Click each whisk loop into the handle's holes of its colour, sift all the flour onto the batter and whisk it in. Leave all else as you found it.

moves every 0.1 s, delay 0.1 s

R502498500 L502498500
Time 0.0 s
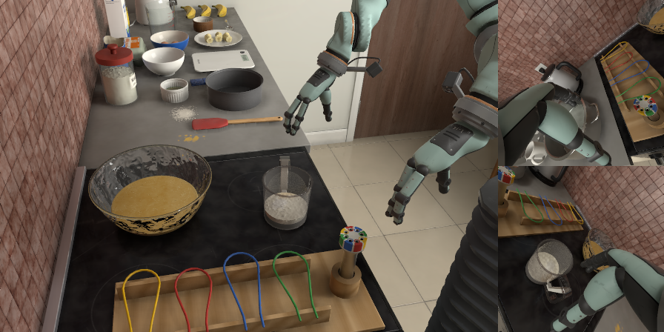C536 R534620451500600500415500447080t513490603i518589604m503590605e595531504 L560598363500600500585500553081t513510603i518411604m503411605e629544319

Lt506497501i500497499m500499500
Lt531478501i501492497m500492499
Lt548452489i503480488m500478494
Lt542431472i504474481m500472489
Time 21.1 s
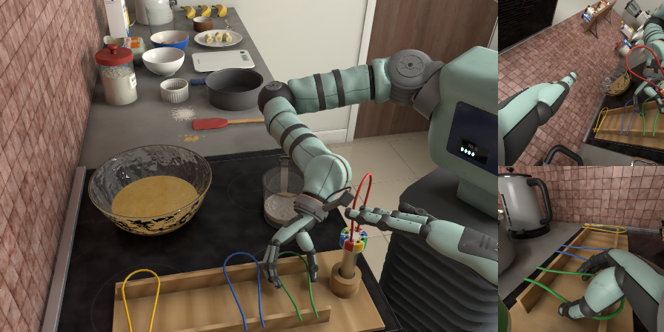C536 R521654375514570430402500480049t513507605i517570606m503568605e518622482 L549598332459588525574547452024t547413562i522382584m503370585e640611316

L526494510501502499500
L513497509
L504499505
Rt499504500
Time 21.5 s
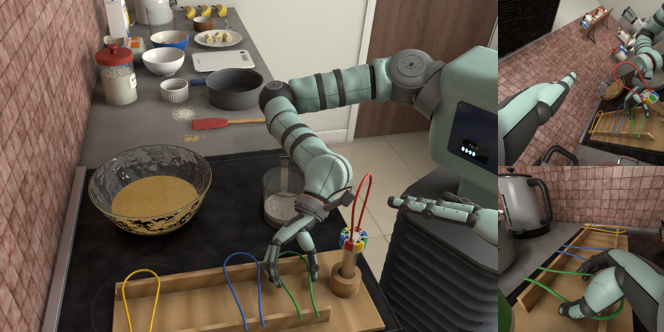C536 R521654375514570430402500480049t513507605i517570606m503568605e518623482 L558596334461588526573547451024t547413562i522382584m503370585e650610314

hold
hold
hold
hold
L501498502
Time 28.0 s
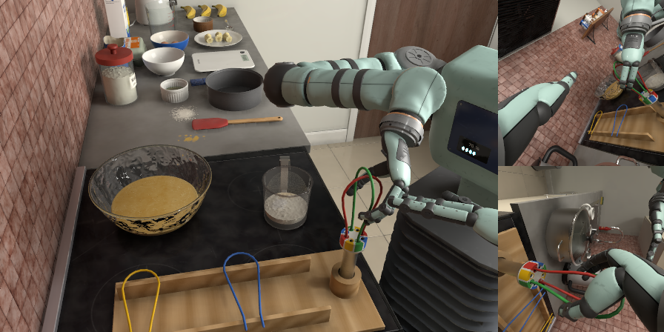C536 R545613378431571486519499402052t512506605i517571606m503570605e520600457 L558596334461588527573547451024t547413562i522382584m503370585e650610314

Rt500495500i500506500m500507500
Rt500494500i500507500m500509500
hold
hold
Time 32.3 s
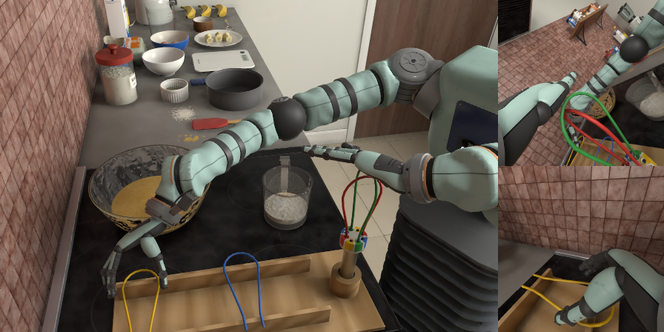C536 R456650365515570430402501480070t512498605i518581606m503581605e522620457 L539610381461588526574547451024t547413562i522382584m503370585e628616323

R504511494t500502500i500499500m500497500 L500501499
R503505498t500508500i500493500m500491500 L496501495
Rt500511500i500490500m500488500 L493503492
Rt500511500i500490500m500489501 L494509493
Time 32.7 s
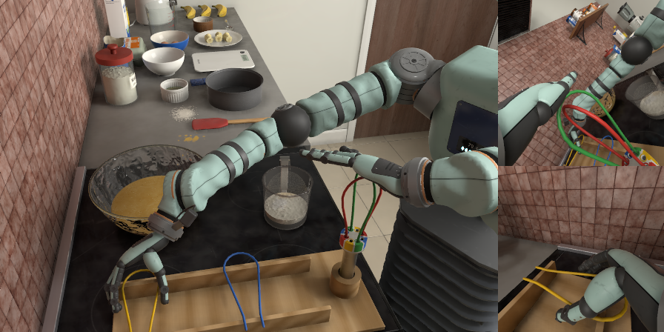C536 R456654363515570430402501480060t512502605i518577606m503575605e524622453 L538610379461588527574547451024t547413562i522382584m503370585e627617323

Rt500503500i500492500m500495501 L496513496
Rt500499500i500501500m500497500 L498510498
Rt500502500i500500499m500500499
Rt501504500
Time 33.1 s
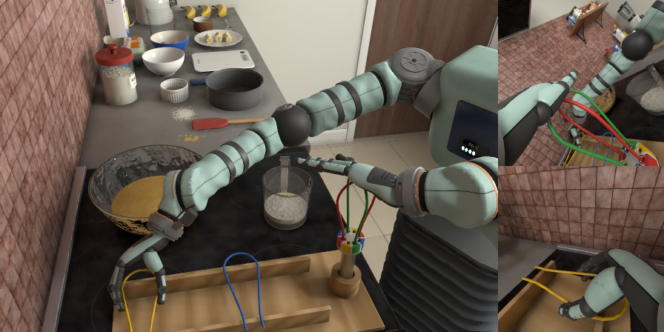C536 R456654363514570430402501480049t512507605i518571606m503567606e524622453 L537613378461588527574547451024t547413562i522382584m503370585e627618323

R501499500t501505500i500498500m500500499 L499503499t499500501
Rt500504500i500496500m500498500 L499493499
L499481498
L499476491
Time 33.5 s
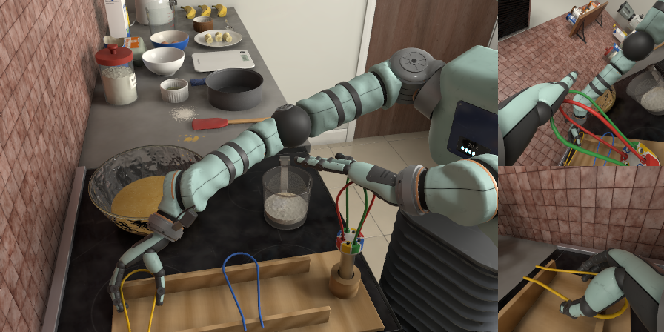C536 R456655363515570430402501480046t513510605i518571605m503566605e524622452 L536611377462589526574547451024t547413563i522382584m503370585e627617323

Rt500504500i500496500m500499500 L500478480499499501500t501500500
Rm500499500 L500483462
L501487446499499501500
L504491437498498501500
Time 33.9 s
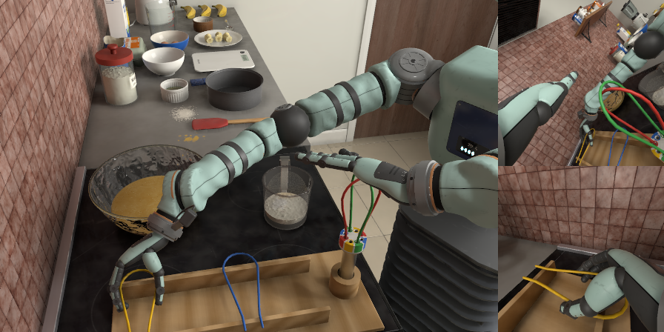C536 R456654363514570430402501480045t512510605i518570605m504565605e524622453 L535603365461588525574547451025t548413563i522382584m503370585e628612322

L508491436t499499500
L518490441
L528490449
L538489469500500500500
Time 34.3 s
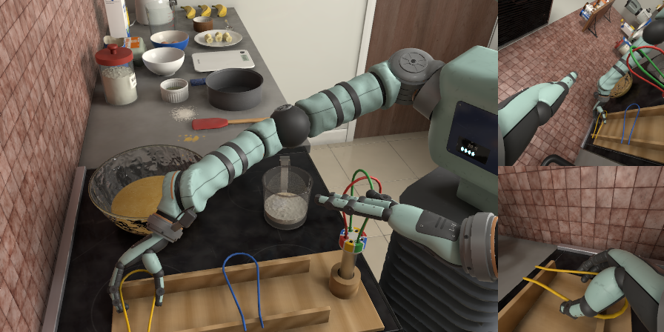C536 R456655363515570430402501480045t512510605i518570605m504564605e524622453 L541599337460588524574547452024t547413563i522382584m503370585e635611319

L543489489501501499500
L537492503502502499500
L527495510502502499500
L514497509
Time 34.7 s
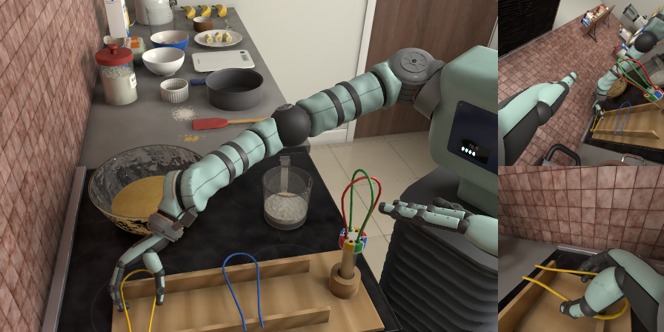C536 R456654363514570430402501480045t512510605i518570605m504564605e524622453 L557596333460588526573548451024t547413563i522382584m503370585e648610314

hold
hold
hold
hold
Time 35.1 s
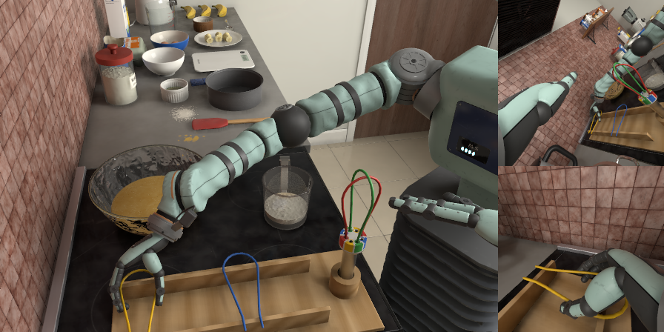C536 R456655363515570430402501480045t512510605i518570605m504564605e524622453 L559596334461588527573547451024t547413563i522382584m503370585e651610314

hold
L501498502
R502497502 L501498502
hold
hold
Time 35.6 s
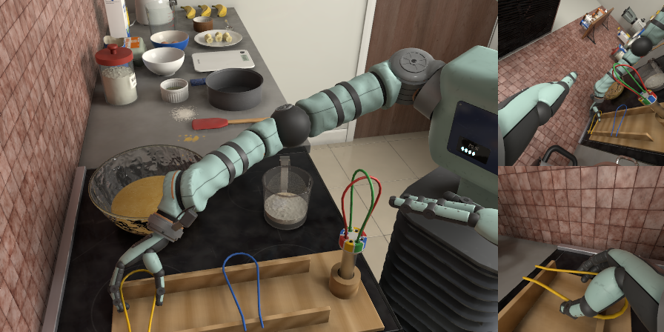C536 R456654363514570430402501480045t512510605i518570605m504564605e524622453 L559596334461588527573547451024t547413563i522382584m503370585e651610314

hold
R505483503500499501500
R509466503e492487511
R517451503501497501500e490478517 L501498502
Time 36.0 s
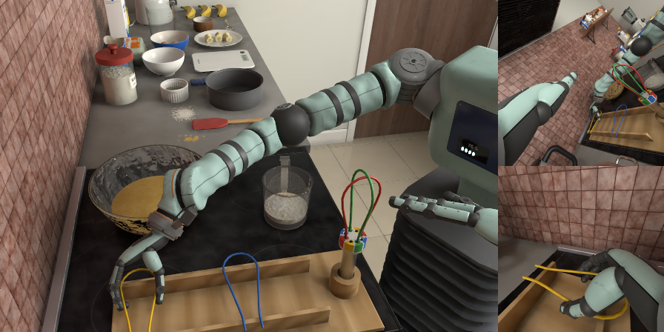C536 R456652363514570430402500480045t512510605i518570605m504564605e523621454 L559596334461588527573547451024t547413563i522382584m503370585e651610314

R526441505503494501500
R533436505507491503500
R538436505511489505500
R542438505514487507500
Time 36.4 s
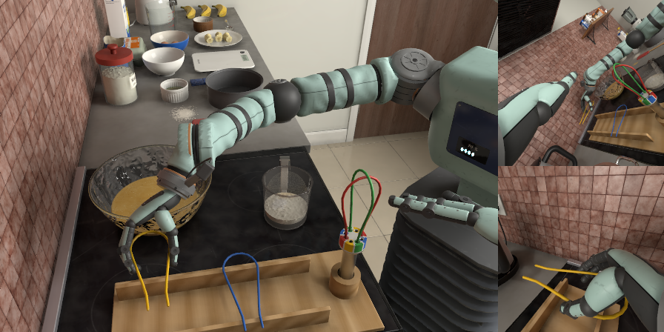C536 R466629364517574435404498472045t512510605i518570605m504564605e518610463 L559596335461588527573547451024t547413563i522382584m503370585e650610314

R545440505517486508500
R549443505520485510500
R552445506522484513500
R554447507524484516500
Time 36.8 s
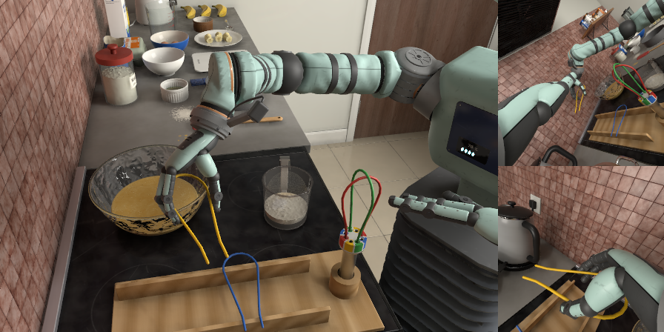C536 R485604367517590459411496454045t512510605i518570605m504564605e519594462 L559596334461588527573547451024t547413563i522382584m503370585e650610314

R557450507525485518500
R560454508526485521500
R563458509527484524500
R566463510527485527500
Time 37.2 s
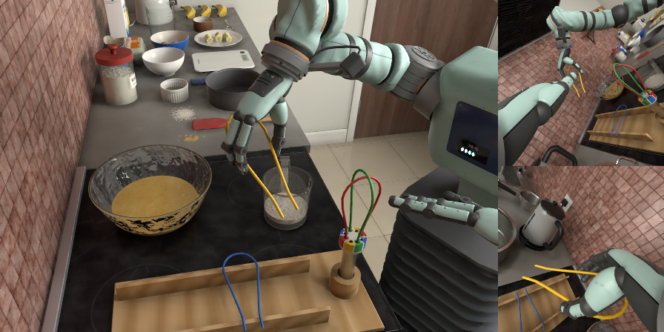C536 R508584371495600496426494434045t512510605i518570605m504564605e527575455 L559596334461588527573547451024t547413563i522382584m503370585e650610314

R568469511527486529500
R564481512525487529500
R556494512522489526500
R536512509515494517500
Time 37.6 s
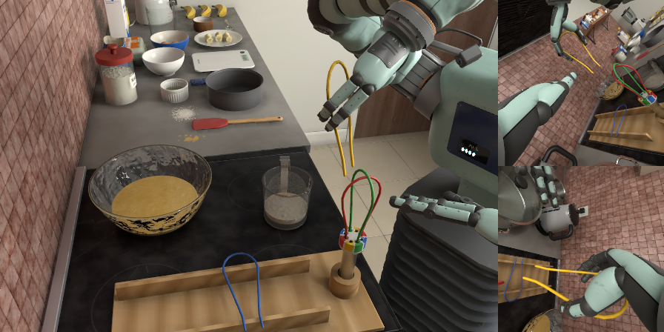C536 R534571376453584527444495418045t512510605i518570605m504564605e541557449 L559596334461588527573547451024t547413563i522382584m503370585e650610314

R517529505507497508500
R506540503
R501546502501500500500
R501547501t502504499e489519490
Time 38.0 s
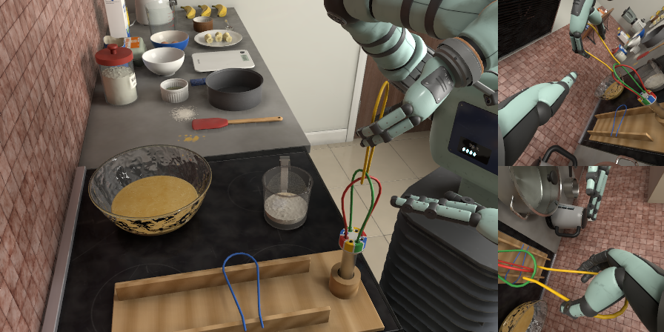C536 R544582379437570534450497414045t512510605i518570605m504564605e545554447 L559596334461588527573547451024t547413563i522382584m503370585e650610314

R502545501
R502538502
R501529502
R500515502
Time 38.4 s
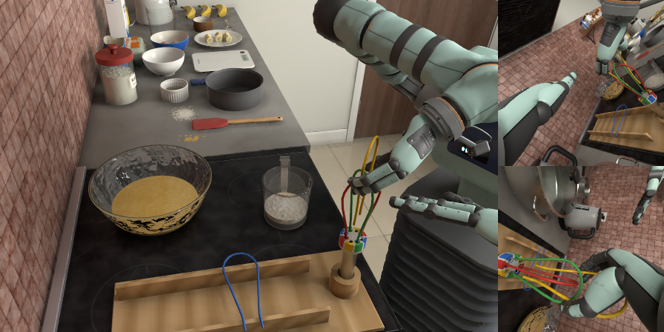C536 R544602378437569535449498414044t514510604i518570605m504564605e541561444 L559596334461588527573547451024t547413563i522382584m503370585e650610314

Rt499503500
hold
hold
hold
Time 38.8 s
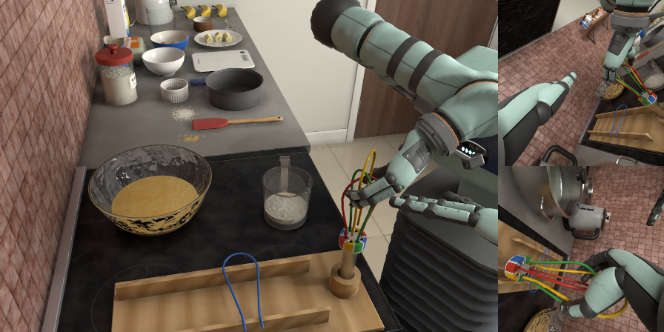C536 R544606379438570535449498414044t513510604i518570605m504564605e540562443 L559596334461588527573547451024t547413563i522382584m503370585e650610314

hold
R499499501
hold
hold
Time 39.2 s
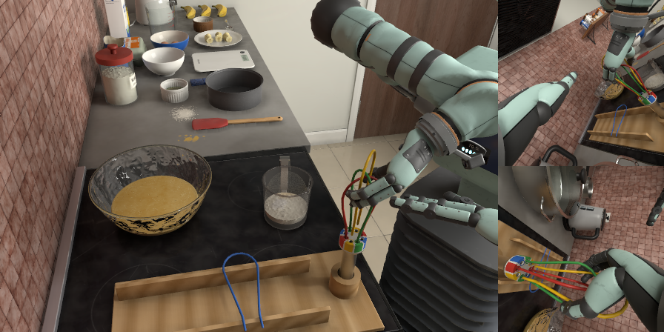C536 R544606378438570535449498414044t513510604i518570605m504564605e540563443 L559596334461588527573547451024t547413563i522382584m503370585e650610314

hold
R500503502499499499500
R500508502498499499500
R499509502
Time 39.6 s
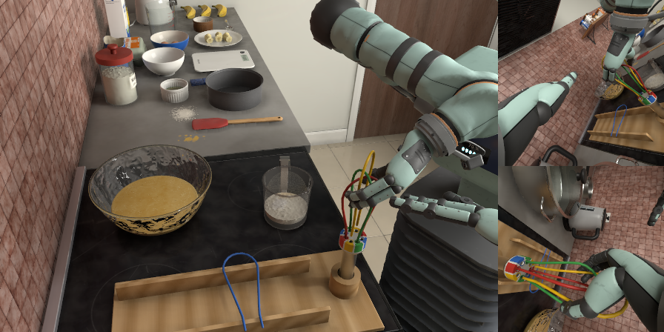C536 R544607378438570534450498414044t513510604i518570605m504564605e540563443 L559596334461588527573547451024t547413563i522382584m503370585e650610314

R500509502
R501508502e495510497
R501507502e496509497
hold
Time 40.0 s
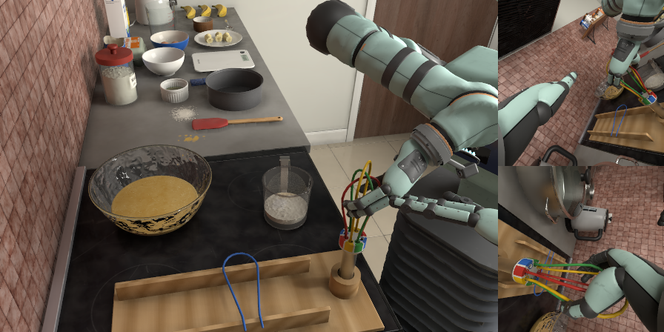C536 R544611378438571533450497413044t513510604i518570605m504564605e538566442 L559596334461588527573547451024t547413563i522382584m503370585e650610314

hold
hold
Rt500502500i500498500
R500499501t501500500i500499500
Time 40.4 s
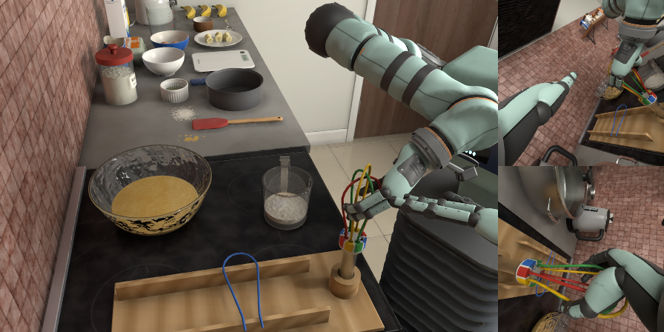C536 R544613378438571534450497413044t513510604i518570605m504564605e538567442 L559596334461588527573547451024t547413563i522382584m503370585e650610314

Rt500499500i500501500m500501500
Rt500498500i500502500m500502500
Rt500498500i500503500m500503500
Rt500497500i500503500m500504500
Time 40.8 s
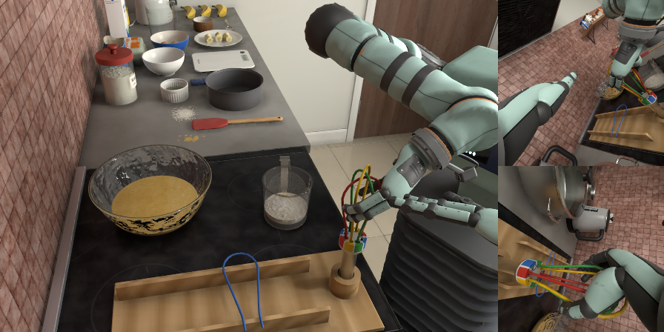C536 R544613378438571534450497413048t513508604i518572605m503566605e538567442 L559596334461588527573547451024t547413563i522382584m503370585e650610314

Rt500492500i500508500m500511500
Ri500506500m500511500
Ri500503500
hold
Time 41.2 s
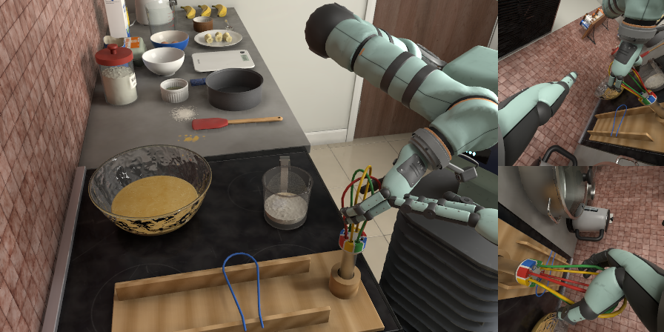C536 R544613378438571534450497413064t513501604i518579605m503576605e538567442 L559596334461588527573547451024t547413563i522382584m503370585e650610314

hold
hold
R505493500t500497500i500502500m500503500
R513484496
R516476493498501497500
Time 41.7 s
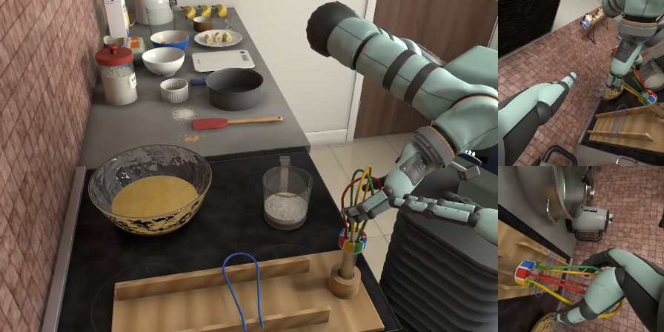C536 R545611378438571534450497413068t513499604i518580605m503580605e539566442 L559596334461588527573547451024t547413563i522382584m503370585e650610314

R514469493496503493500
R499462498492505486500
R477454505487508478500e481502526
R454460511482512472500e469514535
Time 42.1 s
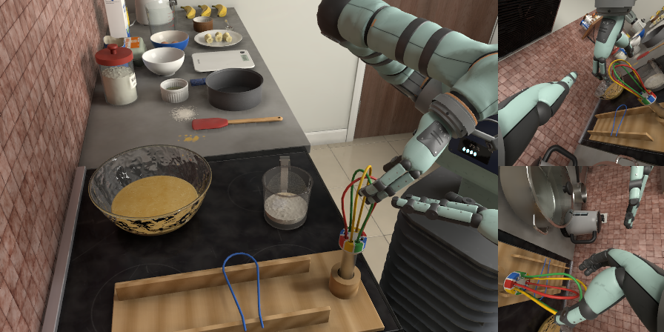C536 R548597375452583530445498417071t513497604i518581605m503581605e542560443 L559596334461588527573548451024t547413563i522382584m503370585e650610314

R438478515477516470500e463526541
R434501516474519471500 L496500508
R439524514473520475500 L493502517
R447541510473520479500 L487504530
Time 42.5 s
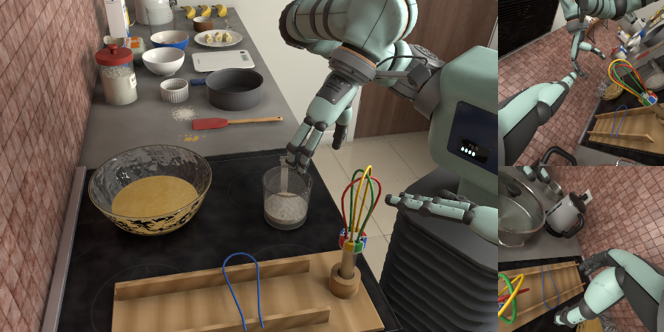C536 R523592379498600503425500434071t513497604i518581605m503581605e527570461 L557596336461588527573547451024t547413563i522382584m503370585e650611314

R456551508474519483500 L480506543
R464558506475518487500 L475506552
R470562503476517489500 L473506556
R477562500478516490500 L474507555
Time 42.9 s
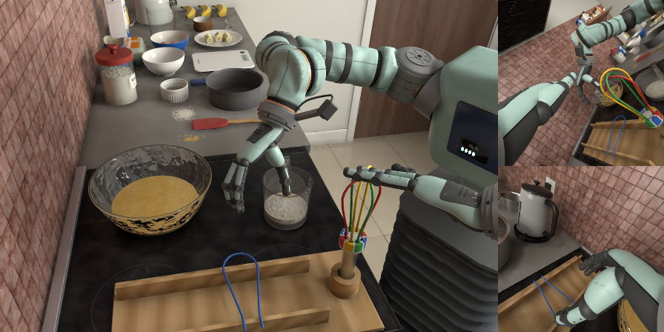C536 R505616381517591462409499458071t513497604i518581605m503581605e518591479 L548599355461588526574547451024t547413563i522382584m503370585e642611316

R483561498479516492500 L476508552
R491551497482513495500 L481509542
R497536496486509497500 L488509528
R500520496492505498500 L495507515
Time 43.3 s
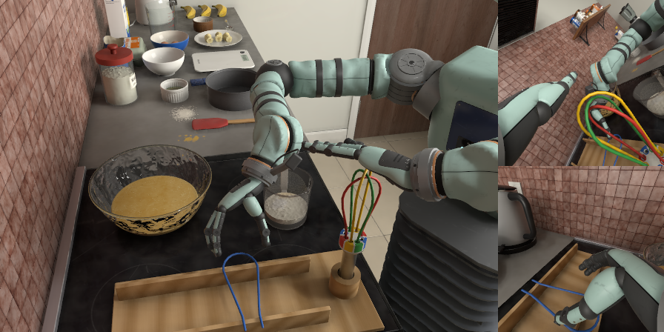C536 R498640379516574435403501477071t513497604i518581605m503581605e517612487 L538604375461588526574547451024t547413563i522382584m503370585e629611322

L499503505
R502499499
hold
hold
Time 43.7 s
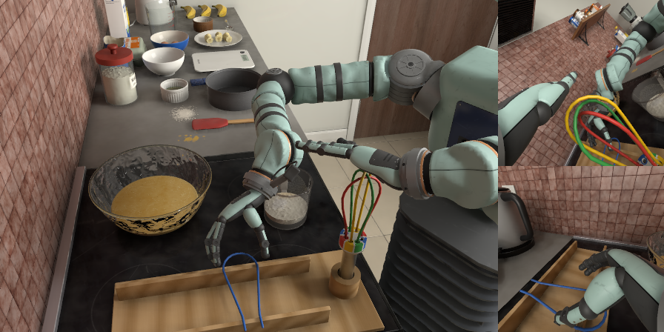C536 R498643378515571431402501480071t513497604i518581605m503581605e518617487 L537605378461588527573547451024t547413563i522382584m503370585e626612323

R501499501499500500500
hold
L502499499
L502499499
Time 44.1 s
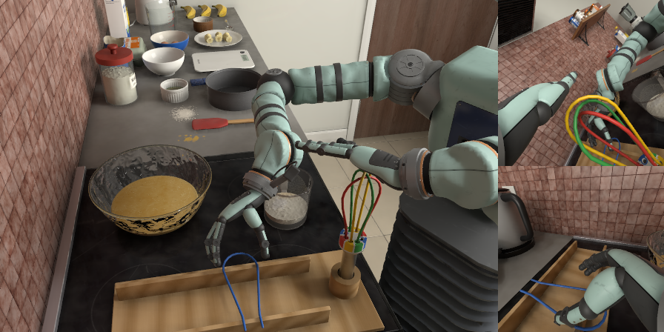C536 R498643378515570430402501480071t513497604i518581605m503581605e518618488 L536605378461588527573547451024t547413563i522382584m503370585e626612323

hold
hold
R502505496 L502503502
R502512493 L502508502
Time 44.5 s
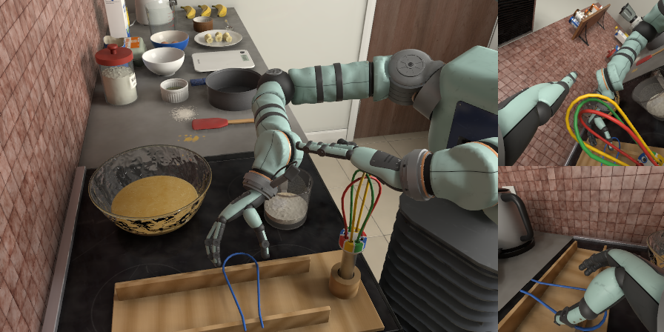C536 R498643378515570430402501480071t513497604i518581605m503581605e518617488 L537606378461588527573547451024t547413563i522382584m503370585e626613323

R503517491 L501511500
R503518490501501500500 L500510499
R503516491 L500511499
R502513493t500505500i500497500m500497500 L499514498
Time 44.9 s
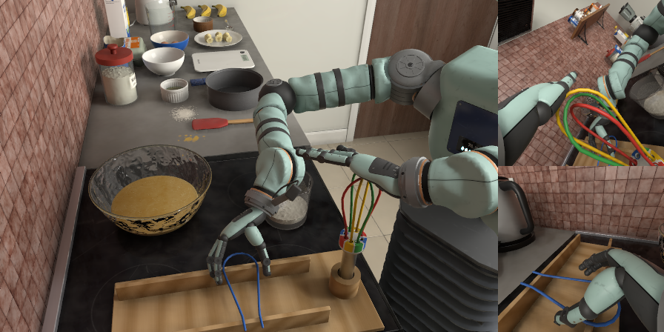C536 R499651374514571431402501481071t513497604i518581605m503581605e518622484 L537609378461588527573547451024t546413562i522382584m503370585e627615323

R501507495t500510500i500491500m500491500 L498513498
Rt500514500i500488500m500487500
R498500499t500506500i500489500m500489500
Rt500506500i500495500m500495500
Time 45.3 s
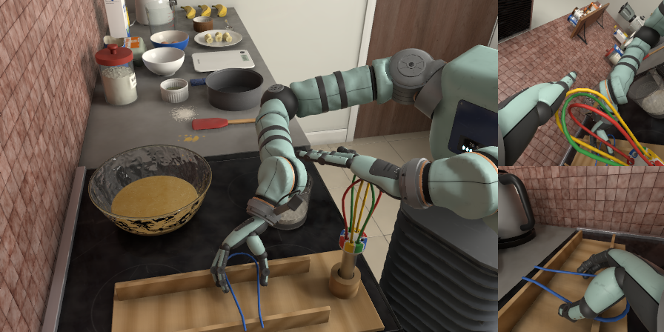C536 R499654372514571431402501481050t513508604i518571605m503571605e519625481 L537609378462589527574546451024t546412562i522382584m503370585e627615323

Rt500503500i500499500m500501500 Lt501501501
Rt500506500i499498500m500501500 L497511499
L497500499
Ri500496500m500499500 L497489497
L498482490
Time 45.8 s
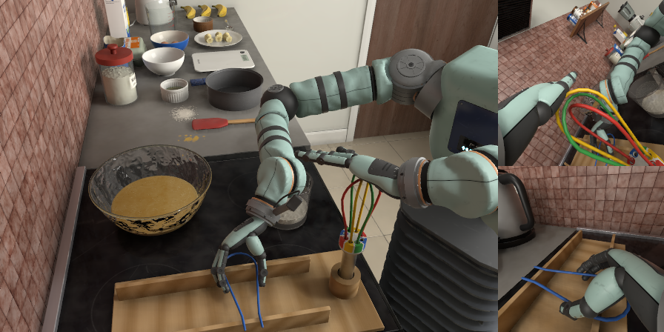C536 R499654372514571431402501481048t513509604i518571605m503569605e519625481 L537609377463589527574546451024t547413562i522382584m503370585e627614323

L500479480499499502500
L501483463
L501488447498499502500
L503491437498498502500
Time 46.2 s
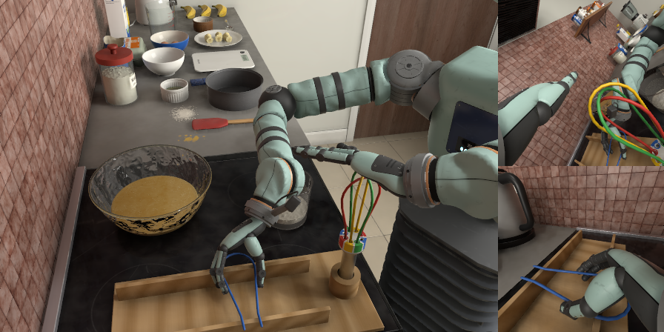C536 R499654372514571431402501481047t512510604i518570605m503568605e519625482 L535602368461589525574546451025t547413563i522382584m503370585e628610322

L508492435
L517492440499499500500
L527492448
L538492468501500500500
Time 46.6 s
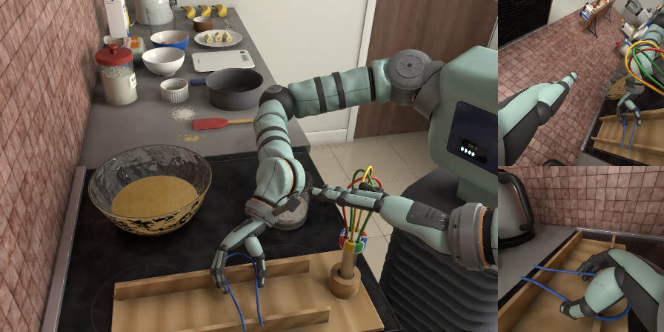C536 R499654372514571431402501481047t512510604i518570605m503568605e519625482 L539599340459588523574547452025t547413563i522382584m503370585e634609319

R502498501 L543492489502502499500
L537493503
L526495510501502499500
L513498510
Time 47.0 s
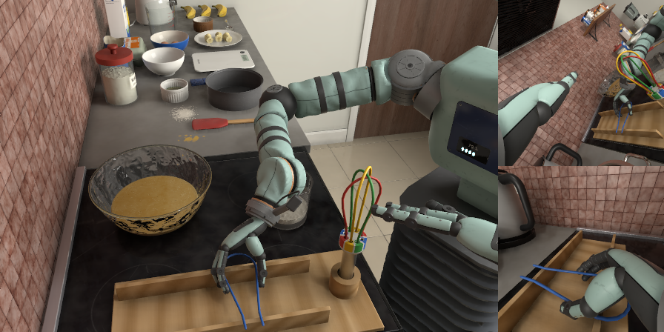C536 R499654372514571431402501481047t512510604i518570605m503568605e519625482 L555596332460588525573547451025t547413563i522382584m503370585e647610314

L504499505
hold
hold
hold
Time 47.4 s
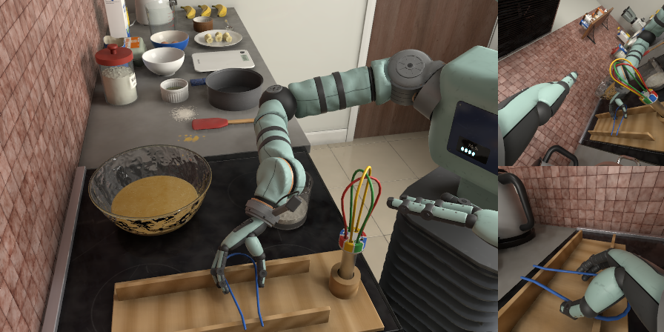C536 R499654372514571431402501481047t512510604i518570605m503568605e519625481 L558596334461588526573547451025t547413563i522382584m503370585e650610314

hold
L501498502
R501499501
hold
